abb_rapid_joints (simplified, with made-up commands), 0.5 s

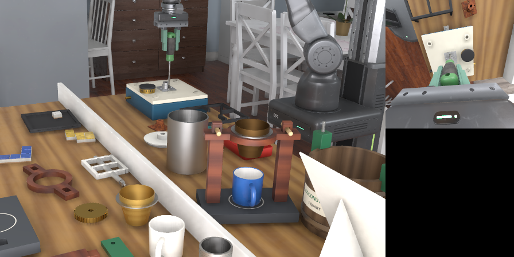R joints 36 34 78 0 68 59, 441 -354 1009, 0 0 -100, 100 -9 0, 33. Torso joints 453. Base. Camera 1314 1323 1403, -47 -81 -34, -87 49 4
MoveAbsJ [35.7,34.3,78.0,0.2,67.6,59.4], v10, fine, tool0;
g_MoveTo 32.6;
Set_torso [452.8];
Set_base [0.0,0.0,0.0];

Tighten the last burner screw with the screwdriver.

MoveAbsJ [35.4,34.4,78.3,-0.2,67.1,127.1], v10, fine, tool0;
g_MoveTo 0.4;
